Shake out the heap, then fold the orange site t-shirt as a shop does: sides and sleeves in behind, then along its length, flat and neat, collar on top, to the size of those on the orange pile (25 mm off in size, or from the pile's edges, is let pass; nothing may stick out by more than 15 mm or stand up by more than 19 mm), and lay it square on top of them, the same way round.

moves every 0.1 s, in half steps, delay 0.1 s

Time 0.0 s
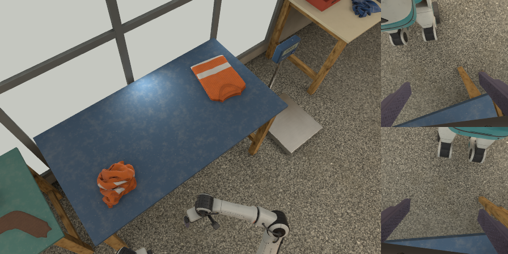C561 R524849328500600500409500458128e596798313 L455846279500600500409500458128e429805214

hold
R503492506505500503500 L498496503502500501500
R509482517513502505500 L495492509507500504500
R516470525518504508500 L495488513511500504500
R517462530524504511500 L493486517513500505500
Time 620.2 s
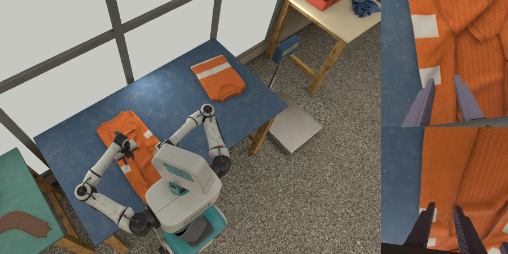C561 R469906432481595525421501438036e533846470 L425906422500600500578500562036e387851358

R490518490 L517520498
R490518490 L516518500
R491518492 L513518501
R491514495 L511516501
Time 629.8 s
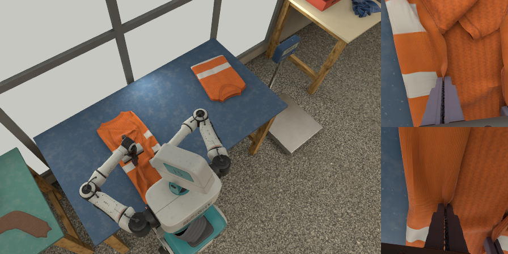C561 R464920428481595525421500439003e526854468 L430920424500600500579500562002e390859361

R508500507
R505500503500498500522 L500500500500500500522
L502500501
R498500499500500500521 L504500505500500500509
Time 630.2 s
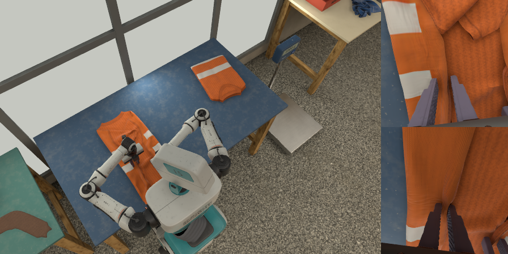C561 R465920428481595524422500438025e528854468 L431920424500600500579500562024e390859361

R495500497 L508500507
R494500494 L508500507
R492500493 L508500507
R492500493 L508500507
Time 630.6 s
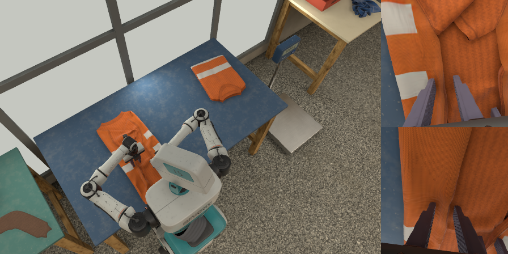C561 R464920428481595524421500438034e526854468 L432920426500600500579500562033e391859363

L507500504
R498500499 L505500503
hold
hold
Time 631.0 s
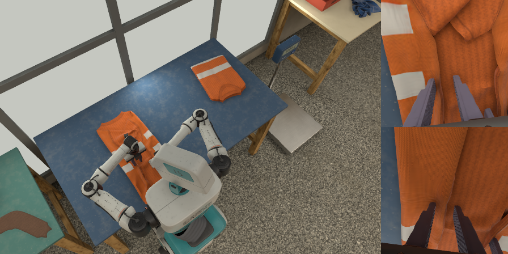C561 R463920427481595524421500438034e526854467 L433920426500600500579500562033e391859364

hold
R500494500 L500494500
R500486500 L500488500
R500482500 L500482500
R500482500 L500482500
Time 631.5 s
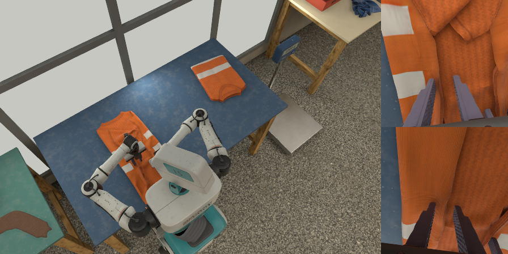C561 R463917427481595524421500438034e526853467 L433918426500600500579500562033e391857364

R500482500 L500482500
R500480500 L502480501
R500480500 L502480501
R500482500 L500482500
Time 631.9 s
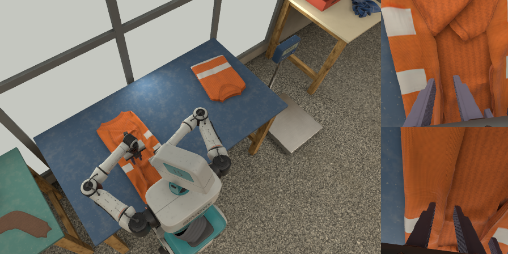C561 R463913427481595524421500438034e525851467 L434914427500600500579500562033e391855365

R500482500 L498482499
R500484500 L500482500500502500500
R500486500497502501500 L499484502504510500500
R500488500494502503503 L499486502509518500503
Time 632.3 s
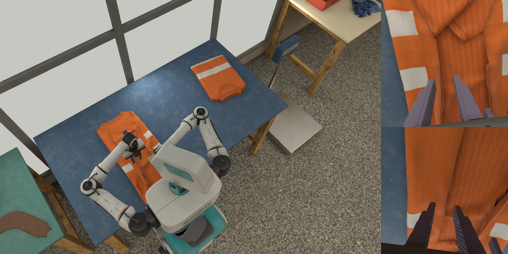C561 R463909427480595524421499438034e526849468 L433910427500600501581499559033e391854365

R502488501490502506500 L498488499512522500500
R503490502490500506500 L497488496513526498504
R504490505490500506500 L495486493513528498500
R506490506490502506500 L492486489512528500500
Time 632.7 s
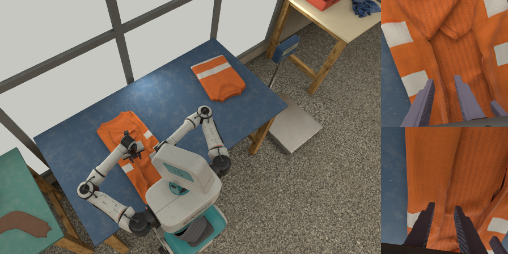C561 R464907428476596517421491439037e532849469 L433907426502599510590494542037e388853359

R509488508488502505500 L492486486512528500500
R511488509487502507503 L493486484514528499500
R513488510489502508500 L489486482514530499500
R514490512490502506500 L488486480514530499504
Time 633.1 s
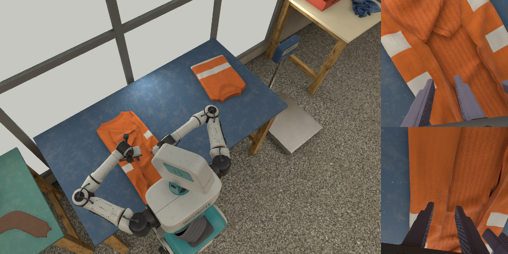C561 R466904429472596509421482442040e542850471 L431904422506598520597490520037e383854350

R515490515488502505500 L488486477514532499500
R517490514485502506503 L489486475514532499505
R521490516487502507500 L488486473514532499500
R520490518487502507500 L486486472514532499500
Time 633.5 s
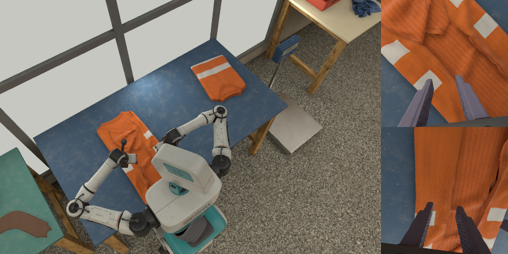C561 R470902433467595500421473445043e555852471 L428901417512595529599489495042e379855337

R521492516487502507500 L485488469513532498500
R520492518487502507503 L485490469514532499503
R522492517487502507500 L487490470514534499500
R522492517487502507500 L488490468514534499500
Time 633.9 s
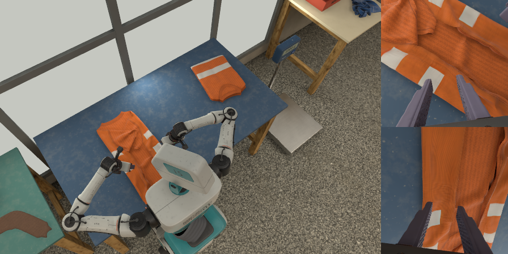C561 R475900436462592491422463450046e569853469 L425898410521591535595490469045e378856321

R521494516487502507500 L487490470515534497500
R519494515487502507500 L487492470517534498503
R520494513487502507500 L489494471516534500500
R521496512485502506504 L491494472516534500500
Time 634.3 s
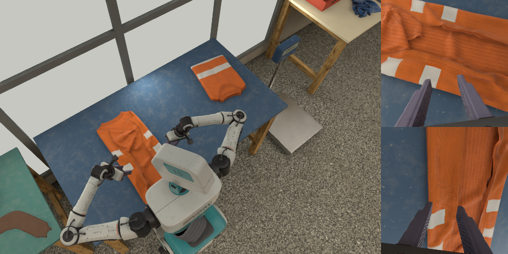C561 R479899440457589483423454455046e581854465 L422896403532586540583494445048e379856307

R519498511485502506500 L492494477514534499500
R516498509487502507508 L492496477516532500505
R515496506490502510500 L493498480520528505500
R514496503490502513511 L491498483525524512504
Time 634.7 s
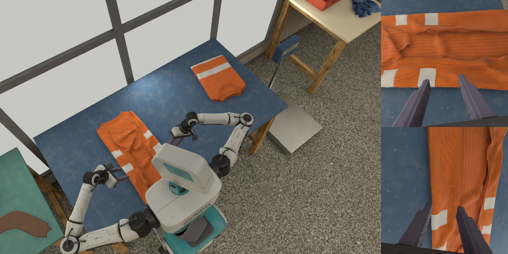C561 R483898442452584475426446461054e590854461 L420895398541581542568504427053e381856297

R513498505490502513500 L492498486526520515500
R512498507493502512504 L492498486527518513503
R512498507493502512500 L493498484527520513500
R513498505492502514503 L492498486527520513504
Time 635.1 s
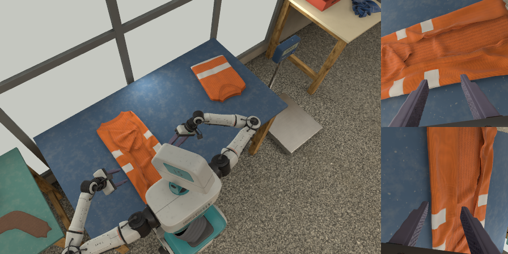C561 R486897443443577471431436466061e599853455 L418895395540575553555526421060e386852285

R513498505490502513500 L493498487525520512500
R511498504491500511504 L493498487525518512503
R510498506493500512500 L496500486525518512500
R510496506493502512503 L496500486525520512503
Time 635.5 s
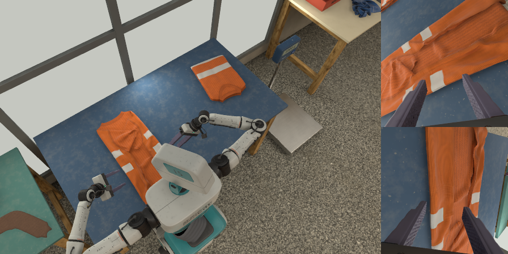C561 R489897444436569466438428470068e605850449 L417894392541567561540547421067e391847276

R511498504491502511500 L493498487525520512500
R511498504491502511503 L493498487524518511503
R511498504493502512500 L495500488523516513500
R510498503494502510503 L497500489523516513503
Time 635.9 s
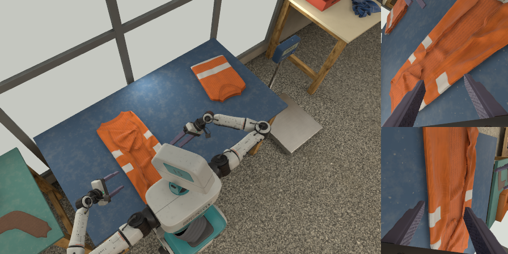C561 R491896445429561464444421476074e610848445 L416894390544559567525564427073e396842271

R509498505494502510500 L497500489524518511500
R509498505494502510500 L497500489524518511503
R510500503492502509500 L497500489522516510500
R510500503492500509505 L497500489519514511500
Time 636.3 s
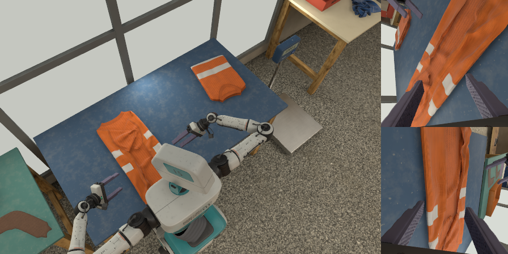C561 R493896446424553462450415481077e612846442 L415894387549551571511577437079e398841268

R507498504494500510500 L499502490519514511500
R507498504495502509500 L499502493520514509505
R508500502496502507500e508504491 L499502493517514507500e498502499
R505500503496502507500e507516492 L499502493514512508500e496500503
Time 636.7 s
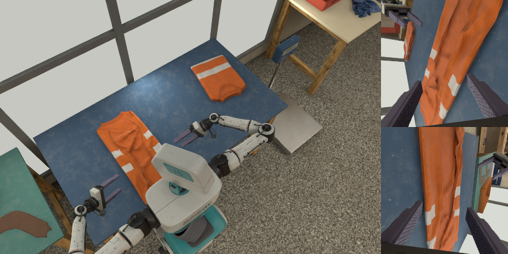C561 R495896446420546461456411484082e613846440 L415894385553544573499586448084e399841268

R505498503496500507505e506518494 L500502496512508507500e499508497
R505500503495500504500e507520492 L500500496510506506500e500508496
R505502503496502503500e506524490 L498500495509506505500e499502497
R503500502498500503500e502514492 L498502495507506504503e502522497
